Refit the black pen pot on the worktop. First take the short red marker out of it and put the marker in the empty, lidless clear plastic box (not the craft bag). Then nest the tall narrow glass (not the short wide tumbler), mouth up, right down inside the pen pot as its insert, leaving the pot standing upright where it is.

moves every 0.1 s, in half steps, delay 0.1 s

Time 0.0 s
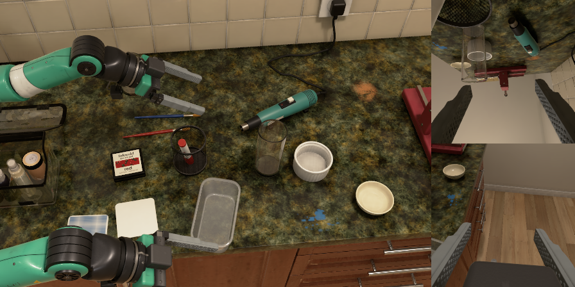C555 R501698320584554507508500400080e390678310 L492698420584554507491500600080e381678410

hold
B505499500
B518496500
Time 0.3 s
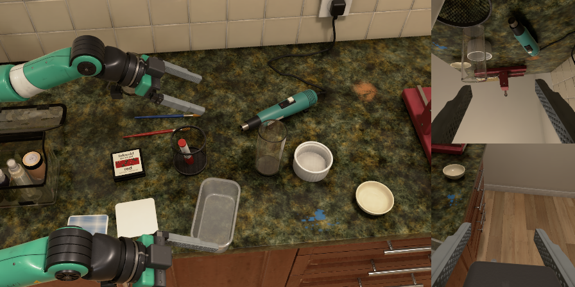C555 R501698320584554507508500400080e390678310 L492698420584554507491500600080e381678410

B534493500
B544491500
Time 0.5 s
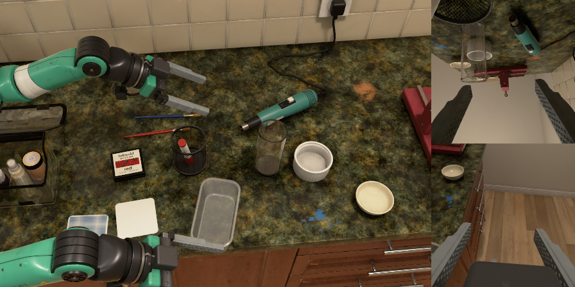C555 R505698319584554507508500400080e393678310 L497698419584554507491500600080e384678409

B546490500
B539492500
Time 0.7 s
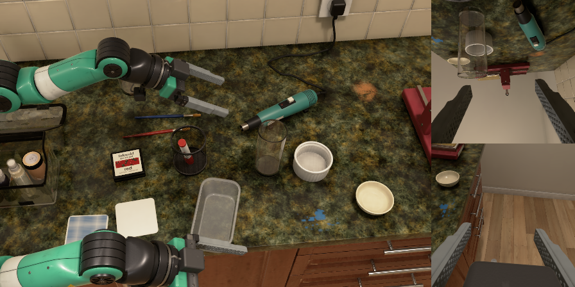C555 R516698318584553507508500400080e402678309 L507698418584554507491500600080e394678408

B525495500
hold
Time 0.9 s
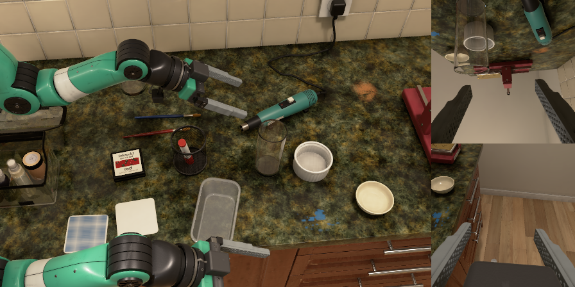C555 R524697317584553507508500400080e412678308 L516698417584554507491500600080e403678407

hold
hold
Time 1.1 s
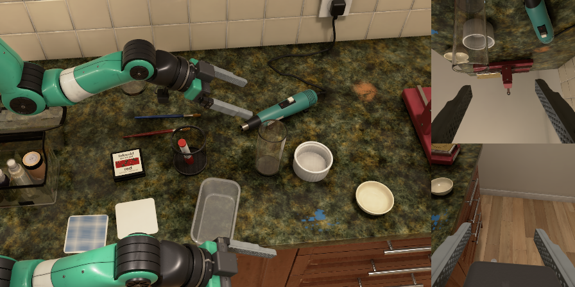C555 R525698317584554507509500400080e414678308 L517698417584554507491500600080e406678407

hold
hold
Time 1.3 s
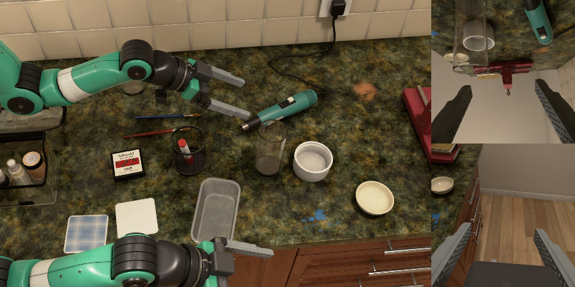C555 R525698317584554507508500400080e414678308 L516698417584554507491500600080e405678407

hold
L498500511510502499470
L496500526521502496500
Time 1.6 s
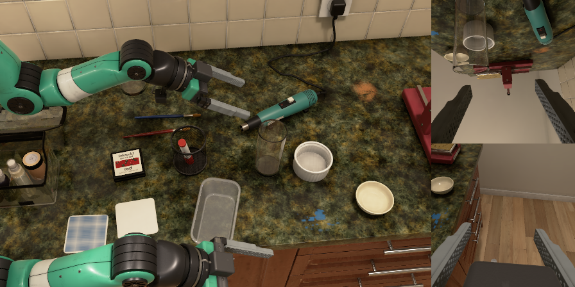C555 R525698317584554507508500400080e414678308 L516698417584554507491500600080e405678407

L493500552542506492500
L488498572562508490500
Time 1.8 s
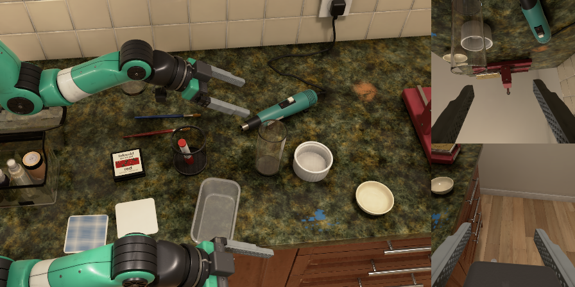C555 R525698317584554507508500400080e414678308 L516698418584553509492496600068e405679407

L481494584581512489500
L473490589594512490500
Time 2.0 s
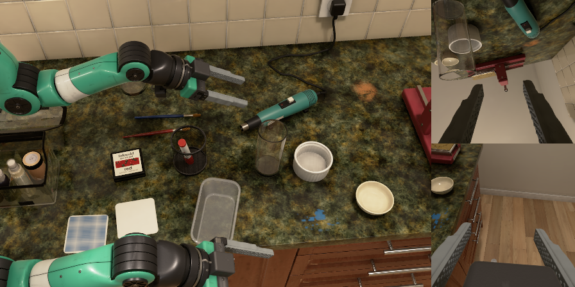C555 R525698317584554507509500400080e414678308 L515698421585550513493487599050e403679407

L468488581601514494500
L464486574603514498500
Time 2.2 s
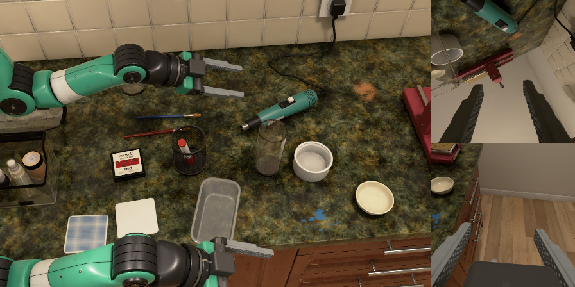C555 R525698317584554507509500400080e414678308 L514698428588544520496465594050e399680408

L463484559604516501500
L460484548603516503500
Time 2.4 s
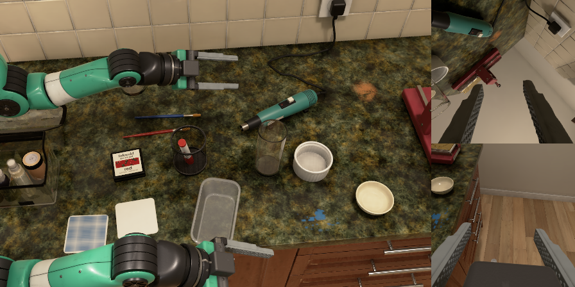C555 R525698317584554507509500400080e414678308 L511696436590533529499435576050e395681407

L459484534604516505500
L456486523603516507500
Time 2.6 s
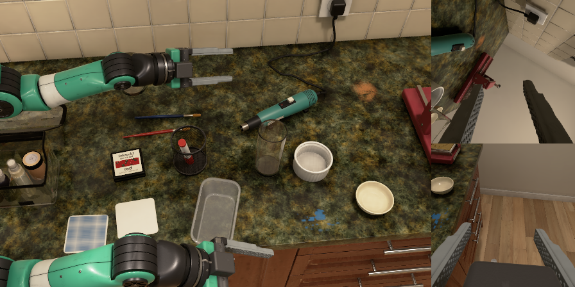C555 R525698317584554507509500400080e414678308 L508695441591524533502416555050e392682407

L457488510602516509500
L456490500601518510500
